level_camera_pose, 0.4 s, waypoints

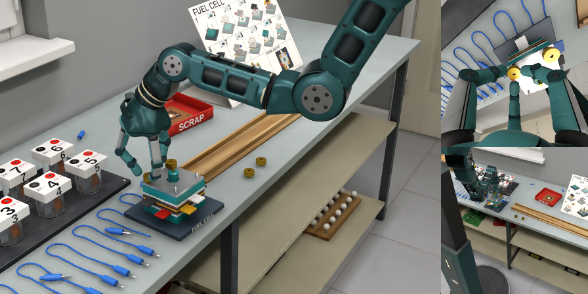R -143 635 1079, 1 100 0, 100 -1 -9, 26, tips 0 -22 151, 18 10 151, -18 11 151. Base. Camera 744, 0 48 88, 100 0 0
R464659520501600500600499491026t500500500i500500500m500500500 B500500500

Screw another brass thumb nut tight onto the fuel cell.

R464657520501600501585499553040t500494501i506504501m494504501
